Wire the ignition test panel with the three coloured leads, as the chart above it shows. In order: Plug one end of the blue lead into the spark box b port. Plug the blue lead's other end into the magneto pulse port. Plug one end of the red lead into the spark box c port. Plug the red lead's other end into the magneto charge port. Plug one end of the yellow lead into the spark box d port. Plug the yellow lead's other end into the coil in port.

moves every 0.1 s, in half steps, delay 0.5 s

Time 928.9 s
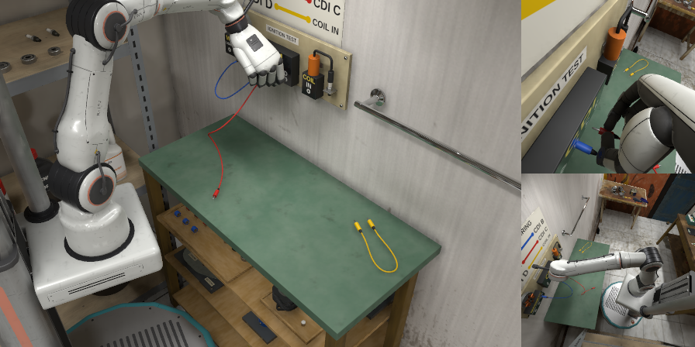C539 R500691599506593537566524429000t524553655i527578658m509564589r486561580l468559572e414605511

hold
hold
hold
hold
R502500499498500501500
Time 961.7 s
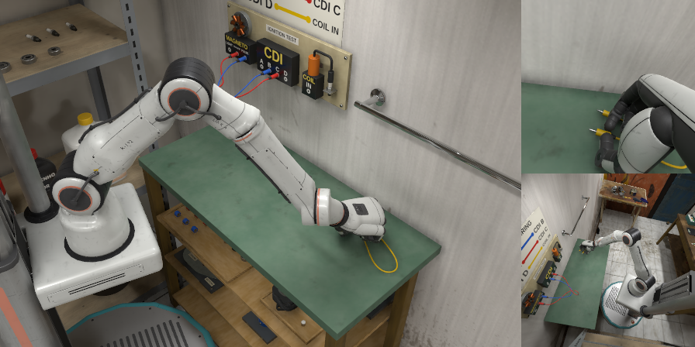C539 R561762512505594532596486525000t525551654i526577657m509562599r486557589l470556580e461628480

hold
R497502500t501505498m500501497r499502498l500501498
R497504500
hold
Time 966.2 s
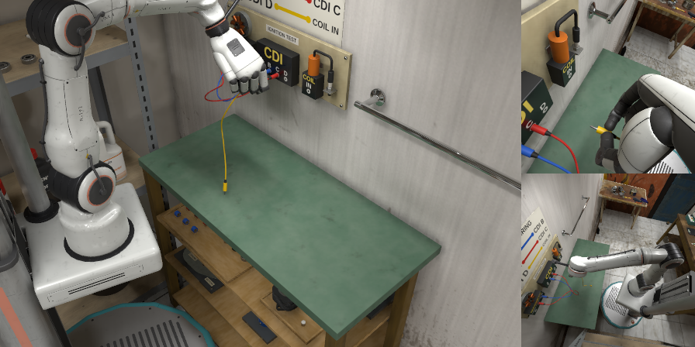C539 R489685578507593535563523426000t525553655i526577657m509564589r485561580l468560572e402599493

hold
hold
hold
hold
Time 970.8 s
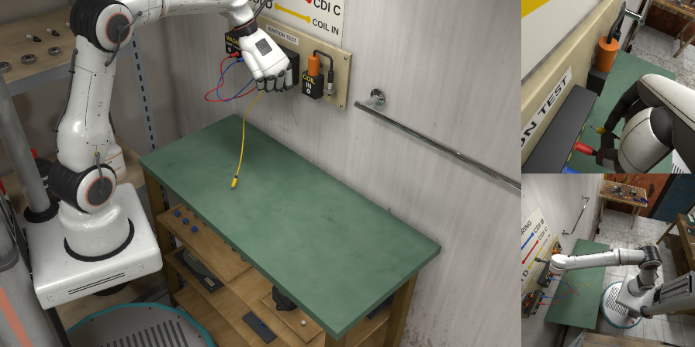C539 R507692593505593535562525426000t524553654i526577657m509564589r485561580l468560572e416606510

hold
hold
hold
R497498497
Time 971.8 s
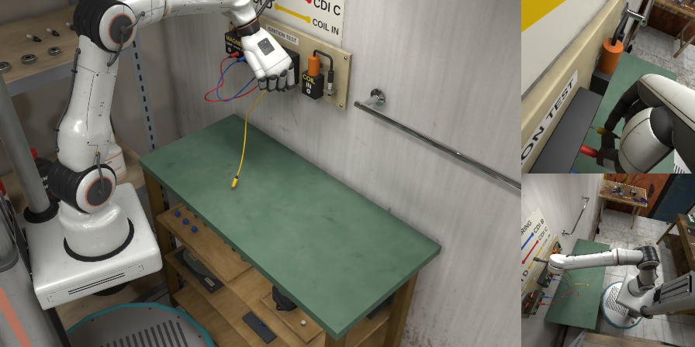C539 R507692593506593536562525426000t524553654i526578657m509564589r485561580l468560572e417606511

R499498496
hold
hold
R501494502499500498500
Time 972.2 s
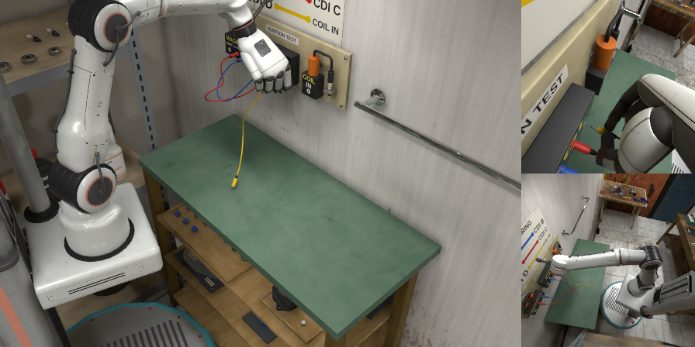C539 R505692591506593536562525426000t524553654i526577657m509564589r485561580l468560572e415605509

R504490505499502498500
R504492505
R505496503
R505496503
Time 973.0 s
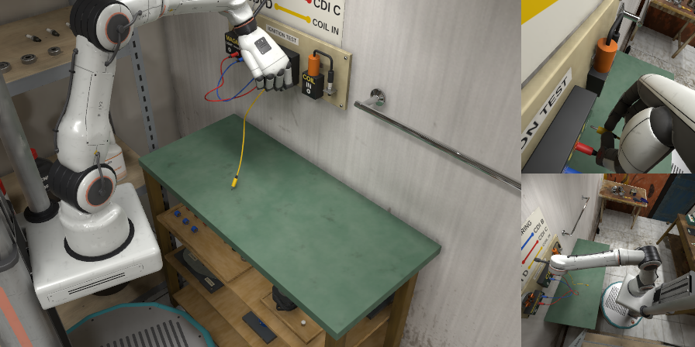C539 R506691593507594535562524425000t524553654i526577657m509564589r485561580l468560572e416606511

R502496499
hold
hold
hold
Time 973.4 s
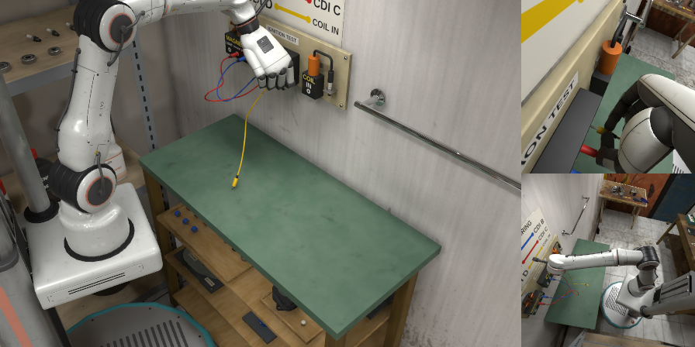C539 R508691594506594535562524425000t524553654i526577657m509564589r485561580l468560572e417607512

R504496502
R507496505
R510496505
R510496505
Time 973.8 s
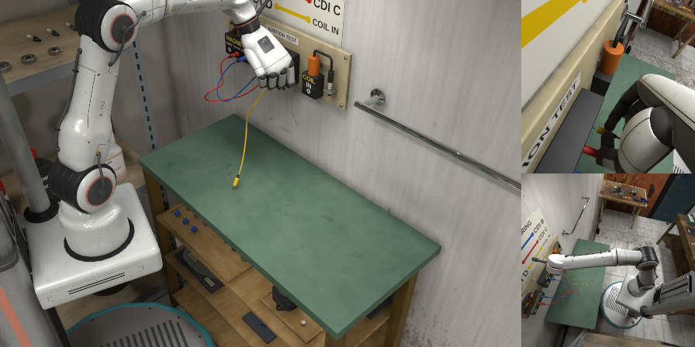C539 R508691594506594535562524425000t524553654i526578657m509564589r485561580l468560572e417607512

R510496505
R512496508
R514496509
R514496509
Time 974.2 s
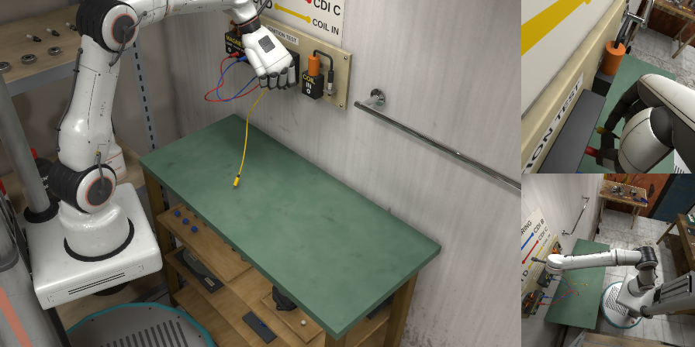C539 R509691595506594535562524425000t524553654i526578657m509564589r485561580l468560572e418607513

Rt506525486i506474482
hold
R507496505
hold
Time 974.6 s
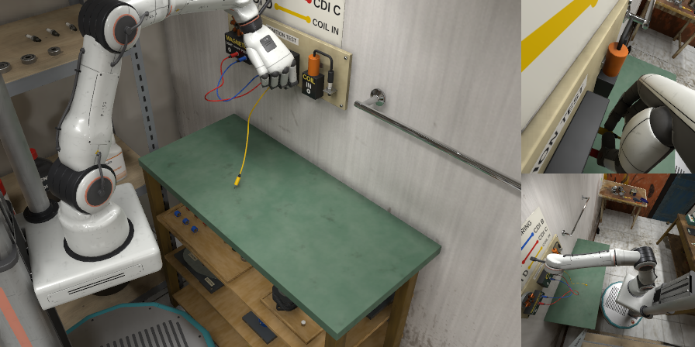C539 R510691595506594535561524425000t522553654i526578658m509564589r485561580l468560572e419608514

hold
R503498500t506522488i505477485
R497498497500500500500t502509496i502490495
Rt500499500i500501500
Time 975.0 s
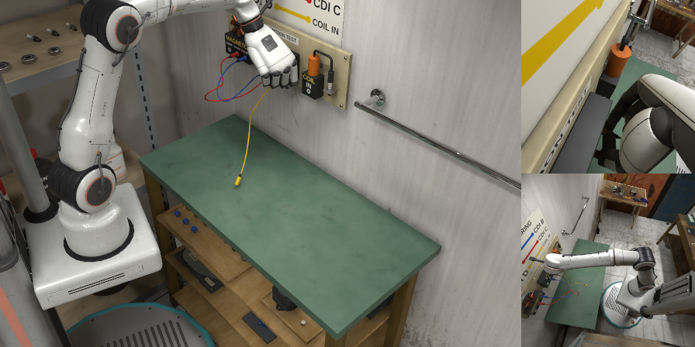C539 R510691596507594535561524425000t521553654i526578658m509564589r485561580l468560572e420608515

hold
Rt500498500i500502500
Rt500497500i500502500
Rt500495500i499505500m500500501r500500501l500500501
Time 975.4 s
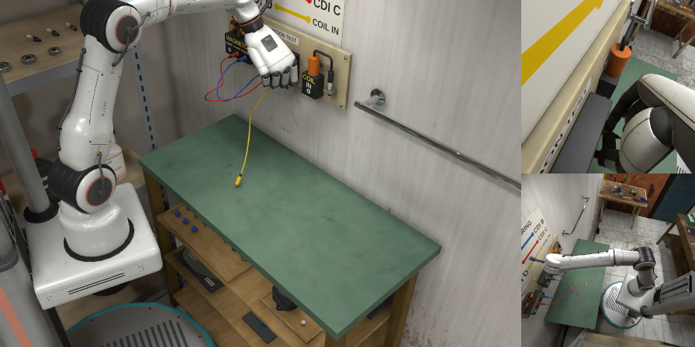C539 R510691596507593535561524425000t522553654i526578658m509564589r485561580l468560572e419608514

Rt501495500i499508499m500498507r500500504l500500504
R499498496t502498500i499506499m500499508r500499506l501497507
Ri500502499m500500508r500497510l502496508
R494486487m500500504
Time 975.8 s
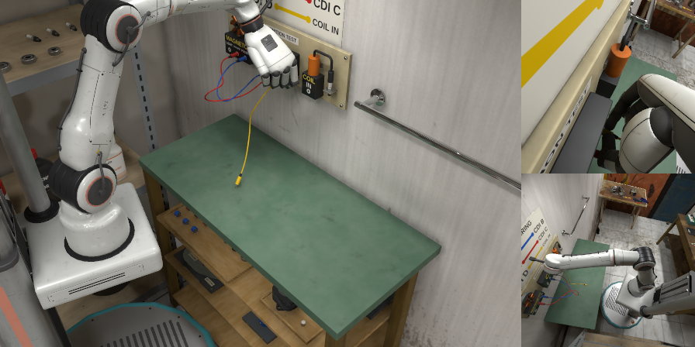C539 R510691596507594535561524425000t522551654i526580658m509564589r485561580l468560572e419608514

R485470476500502500500t501500500m500500503r500500503l501500502
R478464466505516506500m500500503r500500503l501500503
R474476461510532515500t501499500m500500503
R472490453513544521500t500497500i499502500m500500503
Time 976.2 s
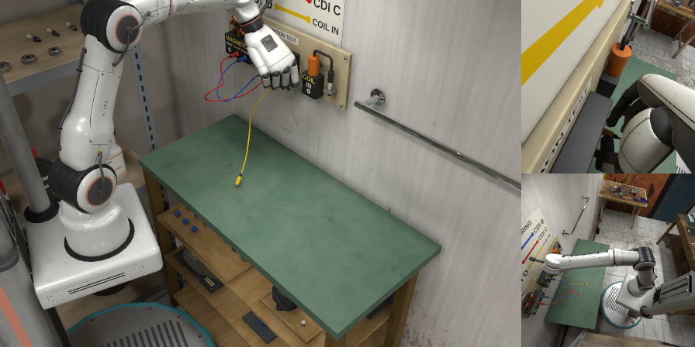C539 R510691596507594535561524425007t523547654i525587657m509563597r485559587l469557579e419608514

R467502447513552524500m500500503r500499502
R464516447511556528500i500502500
R465528448509556529500m499499502
R471540451506556532500
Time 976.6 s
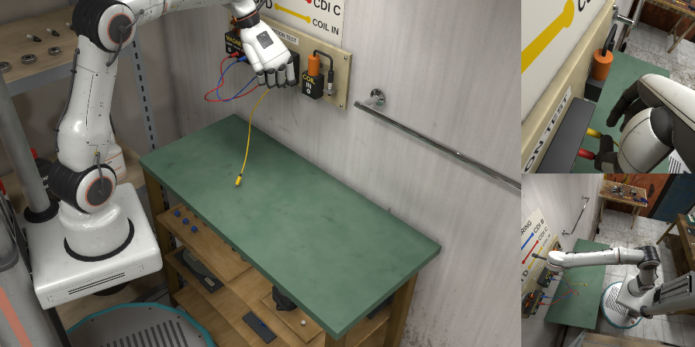C539 R506686590507592538551529419007t524547654i525587657m509563601r486558592l470556584e417606510

R475546456505554533500
R477556459505556533500
R480558462504556531500
R484562464502554533500
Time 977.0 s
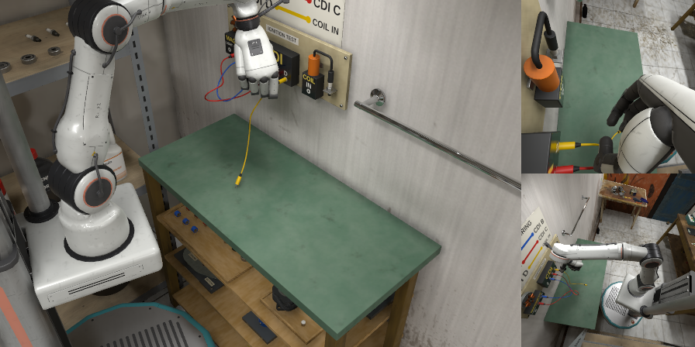C539 R499688580507590544509543410010t524544654i525589657m509562604r486557594l470556584e417604506

R485564465502554536500
R485564468501554534500
R485566468501554534500
R485564471501552534500
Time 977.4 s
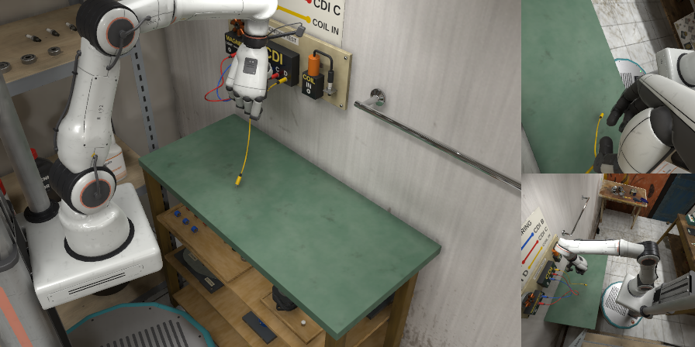C539 R494699571505589545462543418010t524544654i525589657m508562605r486557594l470556584e422606505

R486562472501552534500
R488564474501554534500
R487564476501552534500
R487564479501552534500
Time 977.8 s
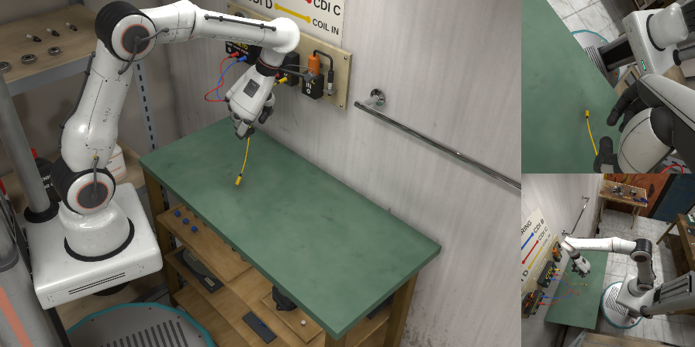C539 R491714565501590544423529443010t524544654i525589657m508562605r486557594l470556584e431609506

R487560485501550534500
R488554489501548531500
R486546493500542527500
R489536499500530518500
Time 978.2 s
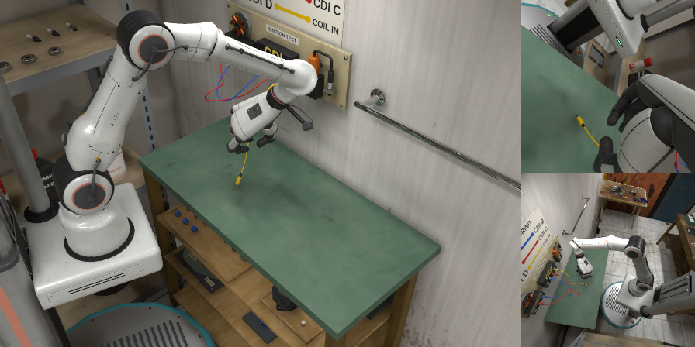C539 R487728560496590544402506479010t524544654i525589657m508562605r486557594l470556584e441615504

R488532505501516510500
R490522506503506503500
R493508504
hold
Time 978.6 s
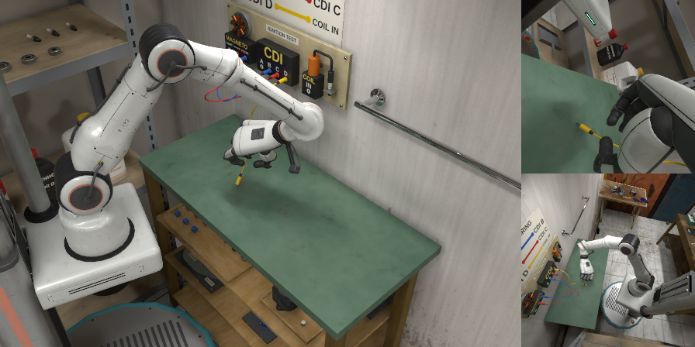C539 R485740558490589545403482514010t524544654i525589657m508562605r486557594l470556584e450620502

R500498497499500498500
hold
R499498498500500500500
Ri500499500
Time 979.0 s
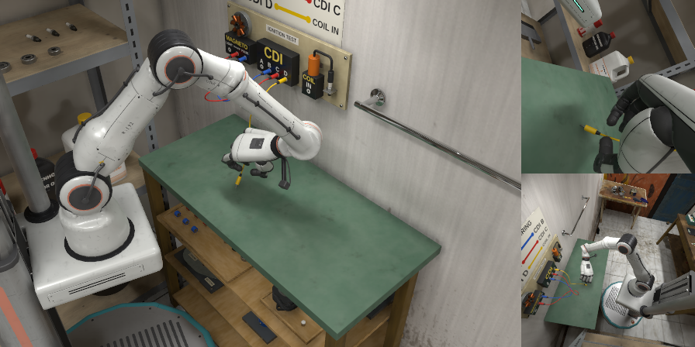C539 R483745559490588547405477522010t524544654i525589657m508562605r486557594l470556584e452622502

R490510501507506499500
R476526505516516497500
R468536506520520496500
R470536505517520495500
R480532507513514497500
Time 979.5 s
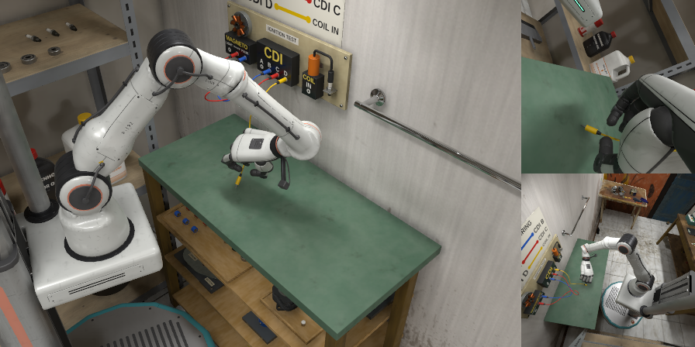C539 R483745559490588546405477522010t524544654i525589657m508562605r486557594l470556584e452622502

R489524512
R496518514
R498512510
R500506506
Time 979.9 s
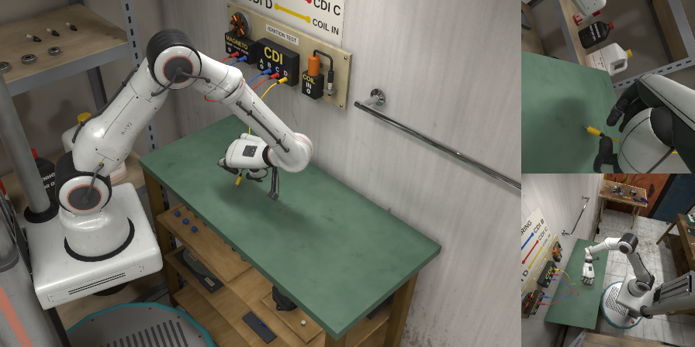C539 R478751561497583556408476530010t524544654i525589657m508562605r486557594l470556584e452622500

R498502501
hold
hold
Ri500499500
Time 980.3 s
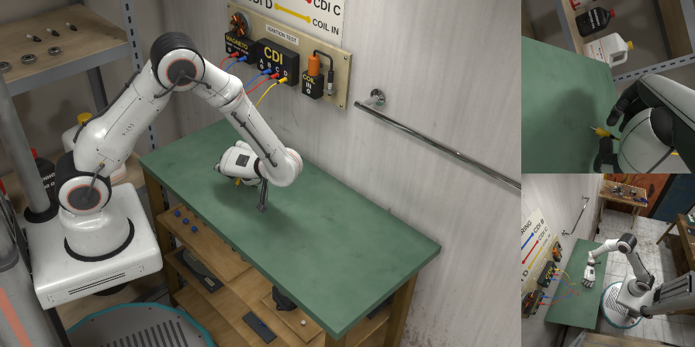C539 R477756564500580559409476533010t524544654i525588657m508562605r486557594l470556584e454624501

Rt500505500i500495500
hold
Ri500494499
Rt500503500i500494499
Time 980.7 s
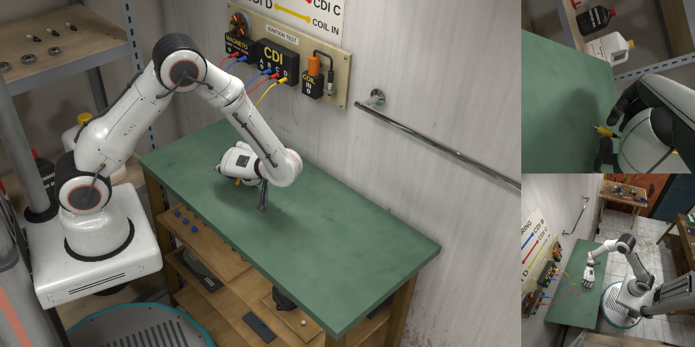C539 R477757565500580559409476533010t524544654i525588657m508562605r486557594l470556584e454624501

hold
Rt500503500i500495500
Rt500503500i501495500
Rt500503500i501495500
Rt500499500i501498500
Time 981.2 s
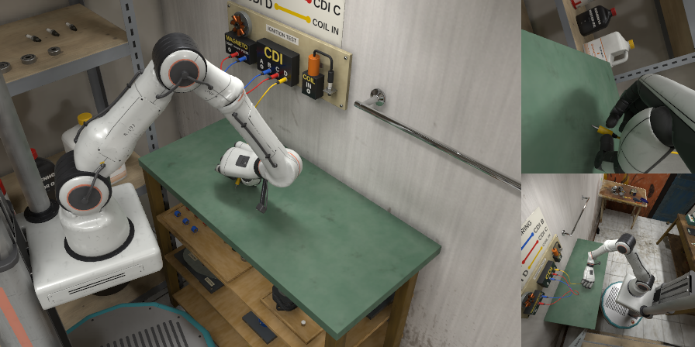C539 R477757565500580559409476533003t524549654i525584657m508561605r486557594l470556584e454624501

Rt501501499i500498499r500500499
Rt501504497i500496497m500500496r500500496l500500496
Rl501500496
Rt501506498i501496498m501500495r500500496l501501496
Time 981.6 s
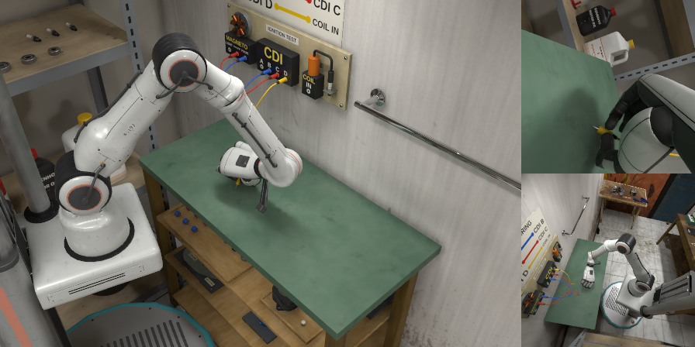C539 R477757565500580559409476533000t524552655i526578657m508561605r486557594l470556584e454624501

Ri501496498m500500495r500500496l501501496
Rr500500496
Rm500500496r500501496l500501497
Rm500500496r500501496l500501497
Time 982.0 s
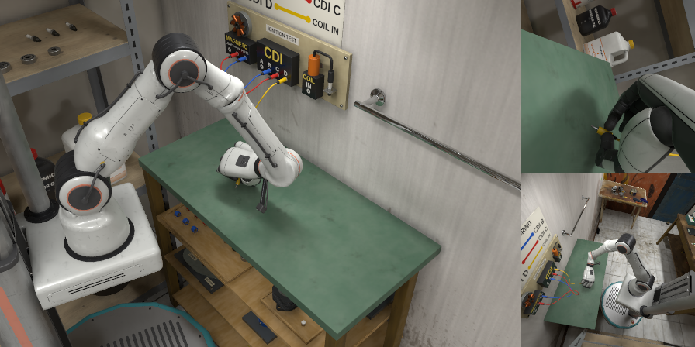C539 R477757565500580559409476533000t524551654i526578657m509562603r486557592l470556582e454624501

hold
Rm500500496r500501496l500501497
R500498500
Rm500501497r500501497l500501498
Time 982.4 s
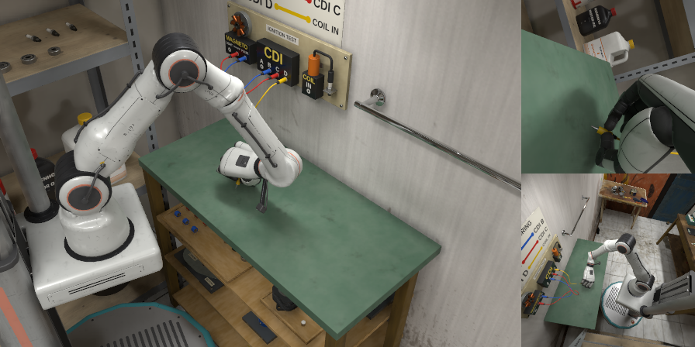C539 R477757565500580559409476533000t524552655i527578657m509562597r486557587l470557578e454624501

Rm500502498r499502498
R497500500
hold
R499494498t501508496i501493496m500500501r500501501l501500501
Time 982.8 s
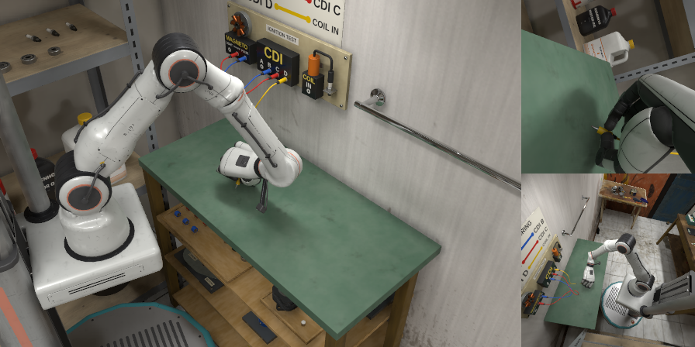C539 R477757565500580559409476533000t524552655i526578657m509562592r486558582l469558574e454624501

R499478498t502516492i503485492m500499503r500500502l501499502
R499462498502498499500t504525486i505477485m500500502
R500456497499490493500t504526485i504475484m500501500r500501500l501500500
R502460499497480487500t504527484i503474482m500501498r500501498l500501499
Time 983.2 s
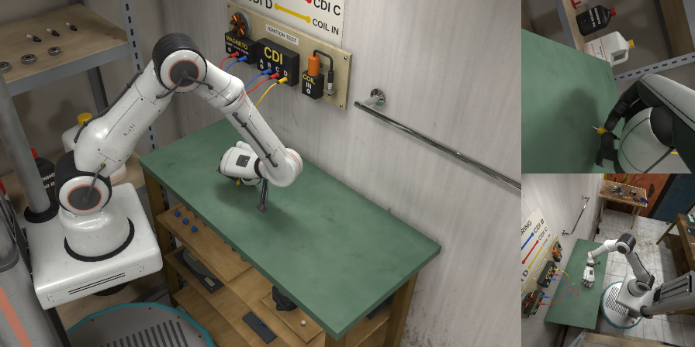C539 R477757565500580559409476533000t524552655i526578657m509564589r486560580l469559573e454624502

R506458500497466479500i505475483l500501498
R509452498495454473500
R512448495494450468500m500500499
R514446495492446467500
